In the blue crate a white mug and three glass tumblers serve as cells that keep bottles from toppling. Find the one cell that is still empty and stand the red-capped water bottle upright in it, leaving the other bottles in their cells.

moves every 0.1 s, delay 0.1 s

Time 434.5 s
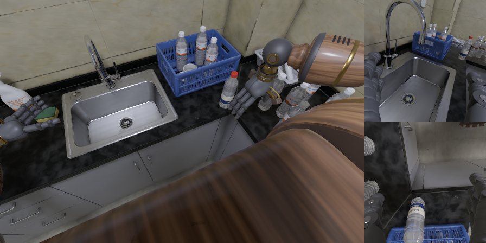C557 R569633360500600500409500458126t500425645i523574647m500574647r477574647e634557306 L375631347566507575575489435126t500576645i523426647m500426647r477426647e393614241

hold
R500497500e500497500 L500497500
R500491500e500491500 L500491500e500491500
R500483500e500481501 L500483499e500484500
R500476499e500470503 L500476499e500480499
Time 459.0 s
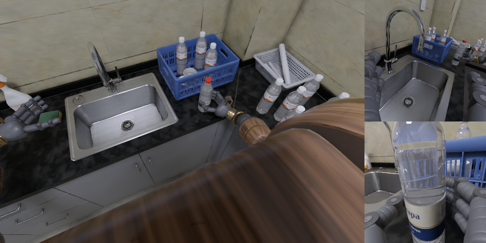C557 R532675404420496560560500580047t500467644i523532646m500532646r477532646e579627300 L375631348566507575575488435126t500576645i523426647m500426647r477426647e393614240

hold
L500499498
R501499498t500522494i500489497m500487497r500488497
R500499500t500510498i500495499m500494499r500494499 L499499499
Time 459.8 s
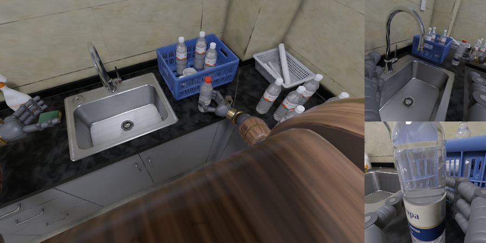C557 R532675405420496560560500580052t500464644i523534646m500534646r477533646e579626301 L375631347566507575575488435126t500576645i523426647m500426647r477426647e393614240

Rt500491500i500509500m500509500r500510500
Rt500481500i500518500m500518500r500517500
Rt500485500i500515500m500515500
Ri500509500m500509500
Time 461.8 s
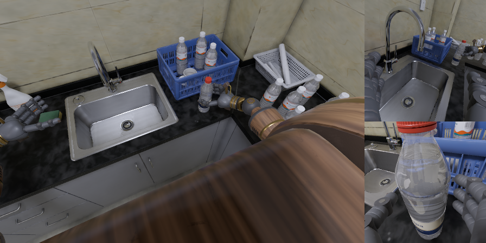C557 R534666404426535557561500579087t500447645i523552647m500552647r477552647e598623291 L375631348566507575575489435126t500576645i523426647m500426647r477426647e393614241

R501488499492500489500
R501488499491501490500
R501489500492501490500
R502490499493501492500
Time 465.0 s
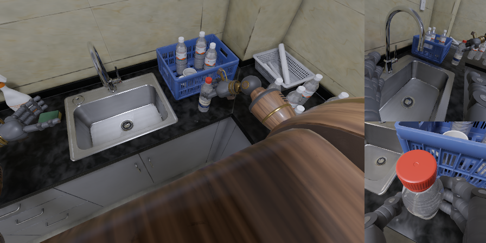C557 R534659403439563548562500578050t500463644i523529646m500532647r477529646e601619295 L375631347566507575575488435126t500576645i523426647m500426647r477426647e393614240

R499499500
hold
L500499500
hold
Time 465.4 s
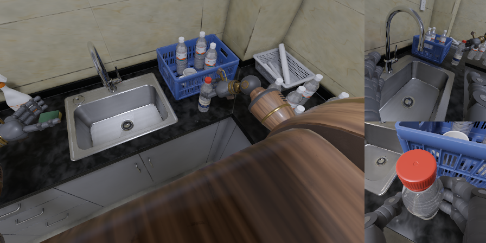C557 R534659404440563548562500578050t500463644i523529646m500532647r477529646e601619296 L375631347566507575575488435126t500576645i523426647m500426647r477426647e393614240

hold
R500488499
R500477500
R499464503
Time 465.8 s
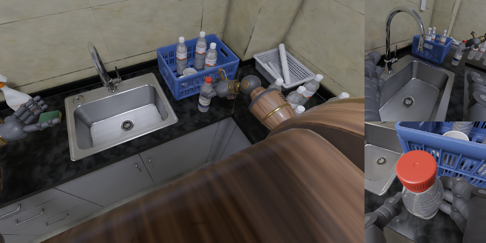C557 R534658403440564548563500578050t500463644i523529646m500532647r477529646e601618296 L375631347566507575575488435126t500576645i523426647m500426647r477426647e393614240

R498456504
R497451506500503500500
R496450508500507500500 L500499498
R495452512501509500500 L500499500
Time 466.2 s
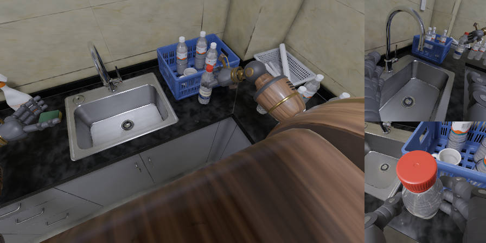C557 R533641406441564549564500577050t500463645i523529646m500532647r477529646e606612300 L375631347566507575575488435126t500576645i523426647m500426647r477426647e393614240

R494454515501508500500 L500500502
R494456515500507501500
R494459513500507501500
R495468508500505500500
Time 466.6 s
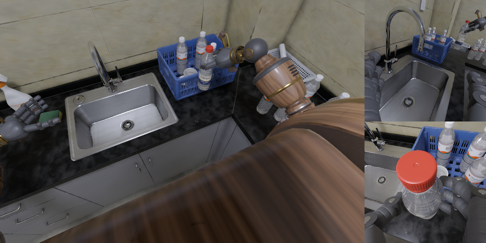C557 R531621412447563556573500568050t500463645i523529646m500532647r477529646e603609308 L375631348566507575575488435126t500576645i523426647m500426647r477426647e393614241

R497478504501503500500
R499488502 L501499498
R500495499
R500497498500500500500
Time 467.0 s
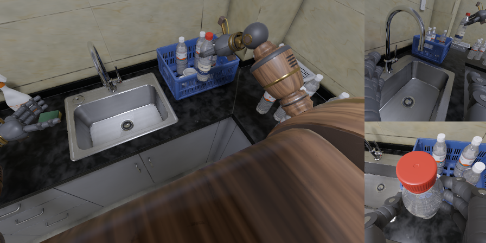C557 R529612415450563559577500564050t500463645i523529646m500532647r477529646e599609313 L375631348566507575575488435126t500576645i523426647m500426647r477426647e394614240

R498498499
hold
hold
R496498510500501500500
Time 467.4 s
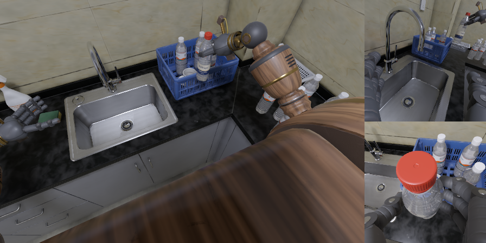C557 R528611415450563559577500564050t500463645i523529646m500532647r477529646e598609313 L375631347566507575575488435126t500576645i523426647m500426647r477426647e393614240

R492498521500503500500
R486498533500505500500
R482498540500506499500
R480496543500507499500 L499499499
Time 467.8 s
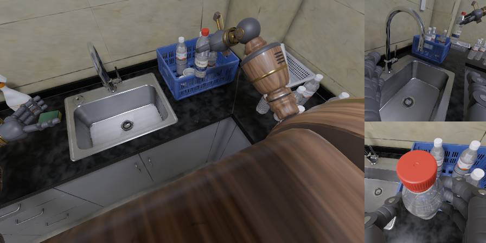C557 R525612424453564561579500561050t500463645i523529646m500532647r477529646e585612319 L375631347566507575575488435126t500576645i523426647m500426647r477426647e393614240

R481497544500507499500 L500499500
R485504539500507499500
R488513532500506499500 L502499500
R493523518
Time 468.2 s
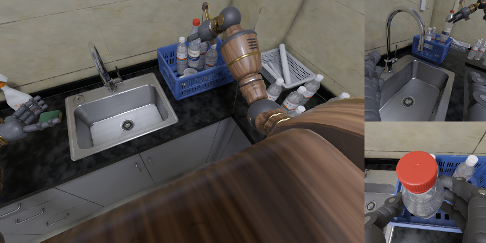C557 R517613443460565564585500553050t500463645i523529646m500532647r477529646e564607330 L375631348566507575575488435126t500576645i523426647m500426647r477426647e394614241

R497528506
R500527500 L500499498
R502518498
R501507498
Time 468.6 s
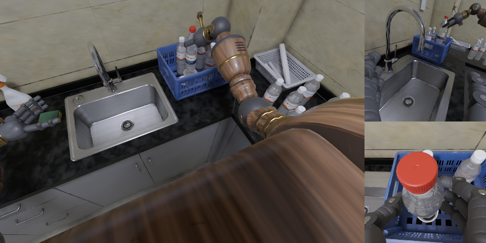C557 R515625449462566565586499551050t500463645i523529646m500532647r477528646e559607330 L375631347566507575575488435126t500576645i523426647m500426647r477426647e394614240

L500499498
R498498500 L499500499
hold
R500498499
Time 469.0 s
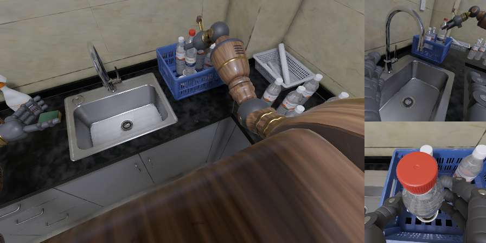C557 R514628449462565565586499551050t500463645i523529646m500532647r477528646e558608330 L375631347566507575575488435126t500576645i523426647m500426647r477426647e393614240

R500501498500500500500
R500505497499500499500
R501509497
R501509498
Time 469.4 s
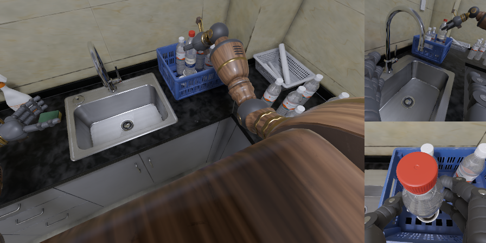C557 R514629449462566565586499551050t500463645i523529646m500532647r477528646e558608330 L375631347566507575575488435126t500576645i523426647m500426647r477426647e393614240

R500510498
R500510498
R500515498
R501520499
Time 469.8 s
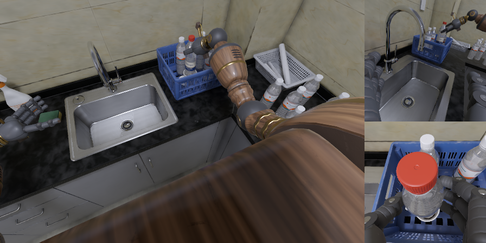C557 R514635449462567565586499551050t500463645i523529646m500532647r477528646e558609329 L375631347566507575575488435126t500576645i523426647m500426647r477426647e393614240

R500524499
R500525499
R500524498
R501519498
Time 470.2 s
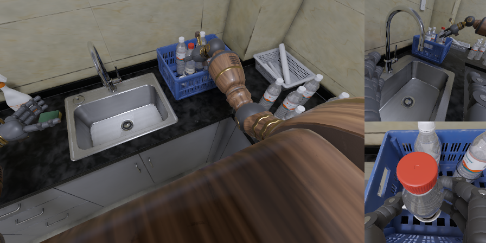C557 R514646449462567564586499551050t500463645i523529646m500532647r477528646e556611328 L375631347566507575575488435126t500576645i523426647m500426647r477426647e393614240

R501514498
R501508499
R500503499
hold
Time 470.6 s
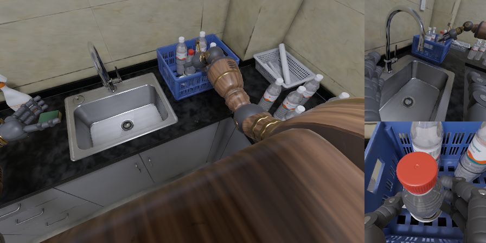C557 R514654449462566565586499551050t500463645i523529646m500532647r477528646e555611327 L375631347566507575575488435126t500576645i523426647m500426647r477426647e393614240

hold
hold
R500499499t500517496i500491498m500489497r500492498
Rt500506499i500497499m500496499r500497499
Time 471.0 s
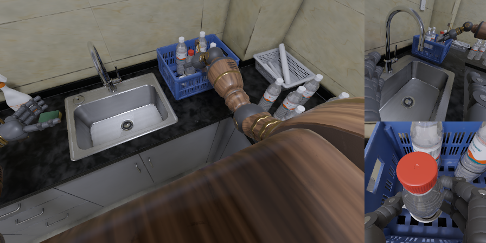C557 R514654449462566565586499551050t500463645i523529646m500532647r477528646e555611327 L375631347566507575575488435126t500576645i523426647m500426647r477426647e393614240

Rt500499500i500501500m500501500r500501500
Rt500498500i500502500m500502500r500502500
Rt500497500i500503500m500503500r500503500
Rt500497500i500504500m500504500r500504500
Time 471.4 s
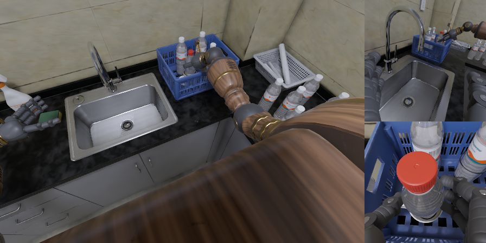C557 R514654449462566565586499551055t500461645i523531646m500534647r477530646e555611328 L375631347566507575575488435126t500576645i523426647m500426647r477426647e393614240

Rt500488500i500516500m500513500r500517500
Rt500480500i500522500m500519500r500525500
Rt500486500i500517500m500515500r500518500
Rt500494500
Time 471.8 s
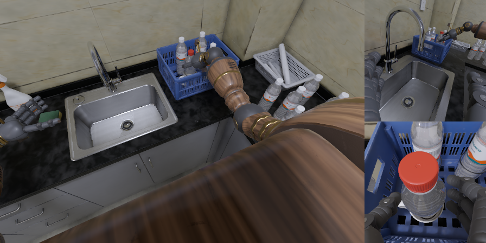C557 R514654449462566565586499551077t500451645i523545647m500545647r477545647e555611328 L375631348566507575575488435126t500576645i523426647m500426647r477426647e393614241

hold
hold
hold
hold
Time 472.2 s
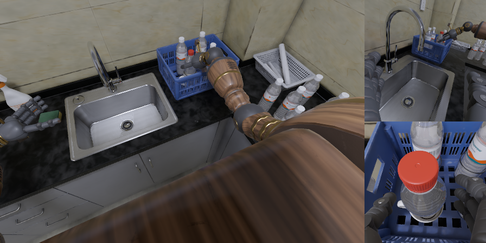C557 R514654449462566565586499551090t500445645i523553647m500553647r477554646e555611327 L375631347566507575575488435126t500576645i523426647m500426647r477426647e393614240

R501498499
R502490496
R504480492
R506472489
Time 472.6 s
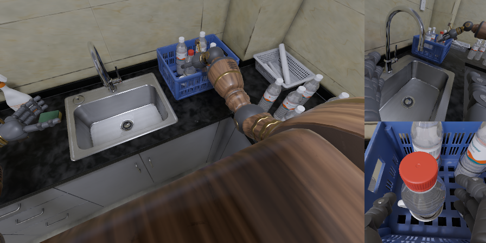C557 R514652448462566565586499551091t500445645i523553647m500553647r477554646e556612327 L375631347566507575575488435126t500576645i523426647m500426647r477426647e393614240

R509469486
R510468483
R511467480
R514465476
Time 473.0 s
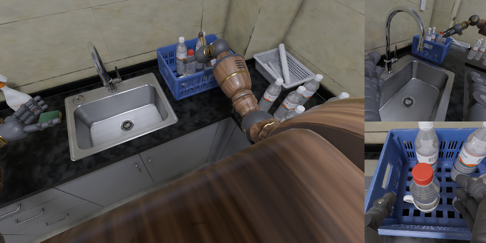C557 R518640442463566565586499551091t500445645i523553647m500553647r477554646e563615323 L375631348566507575575488435126t500576645i523426647m500426647r477426647e393614241

R516464473
R516465473
R514468475
R511475481
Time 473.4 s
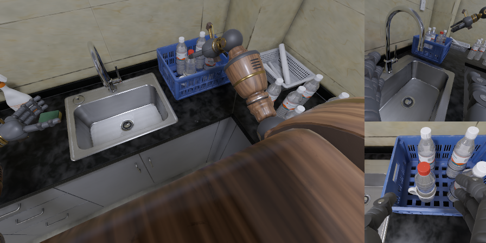C557 R524624431463566565586499551091t500445645i523553647m500553647r477554646e576616319 L375631348566507575575488435126t500576645i523426647m500426647r477426647e393614241

R507484488
R504491494
L499499500
R501500500 L500500501
